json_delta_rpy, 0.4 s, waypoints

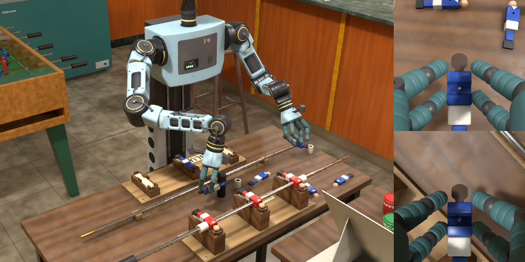R 544 -278 944, 3 -26 -96, -69 69 -21, 22, tips 19 -19 131, 19 19 131, -19 20 131, -19 -20 131. L 522 210 950, 62 3 -78, 4 -100 0, 21, tips 19 19 131, 19 -19 131, -19 -20 131, -19 20 131. Base. Camera 1655 -1146 1922, -71 52 -48, 59 80 0

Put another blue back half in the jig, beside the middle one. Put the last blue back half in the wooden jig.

{"right": {"position": {"x": -30.2, "y": -1.8, "z": 9.3}, "rotation": {"roll": 19.1, "pitch": -2.3, "yaw": -48.3}, "thumb": {"thumb_x": 0.0, "thumb_y": -0.2, "thumb_z": 0.0}, "index": {"index_x": 0.0, "index_y": 0.3, "index_z": 0.4}, "middle": {"middle_x": 0.0, "middle_y": -7.1, "middle_z": -2.0}, "ring": {"ring_x": 0.0, "ring_y": 7.0, "ring_z": -2.0}}, "left": {"position": {"x": -89.4, "y": -97.7, "z": 15.7}, "rotation": {"roll": -0.3, "pitch": 0.4, "yaw": -1.2}, "thumb": {"thumb_x": 0.0, "thumb_y": 0.2, "thumb_z": 0.1}, "index": {"index_x": 0.0, "index_y": 0.0, "index_z": 0.6}, "middle": {"middle_x": 0.0, "middle_y": 7.0, "middle_z": -1.0}, "ring": {"ring_x": 0.0, "ring_y": -7.1, "ring_z": -1.8}}, "base": {"forward": 0.2, "left": 0.0, "turn_left": 0.0}}
